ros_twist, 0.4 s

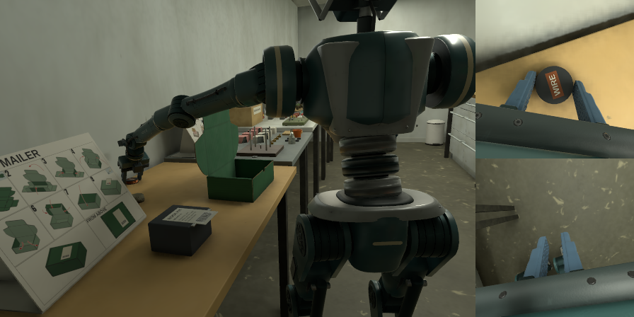R 420 -240 134, 20 -5 -98, -22 -98 0, 20. L 453 786 17, 41 34 -84, 64 -77 0, 55. Base. Camera -822 289 393, 97 4 -24, 3 -100 -6

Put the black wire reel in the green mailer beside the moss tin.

right_twist: {linear: {x: 0.000, y: 0.000, z: 0.000}, angular: {x: 0.00, y: 0.00, z: 0.00}}
right_gripper: {position: 0.020}
left_twist: {linear: {x: -0.002, y: -0.009, z: 0.029}, angular: {x: -0.02, y: 0.02, z: 0.00}}
left_gripper: {position: 0.047}
cmd_vel: {linear: {x: 0.000, y: 0.000}, angular: {z: 0.000}}
